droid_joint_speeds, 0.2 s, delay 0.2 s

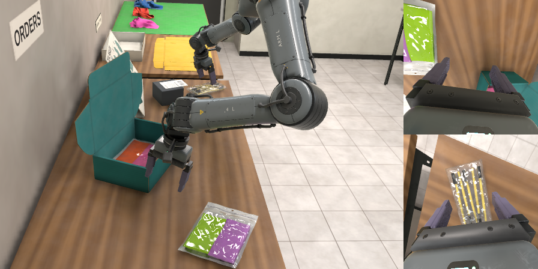R joints -2 28 36 49 -15 -67 -66, 217 -695 65, -23 -20 -95, -66 75 0, 94. L joints -29 43 -15 116 -37 -56 -31, 251 293 146, 20 -1 -98, 95 -26 20, 94. Torso joints 669. Base. Camera 79 1286 863, 7 -87 -49, -99 -10 5

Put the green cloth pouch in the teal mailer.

[0.01, -0.05, 0.05, 0.03, 0.15, -0.03, -0.17, 0.00, -0.66, 0.26, 0.18, -0.04, 0.40, 0.44, -0.23, 0.00, 0.000, 0.000, 0.000, 0.00]
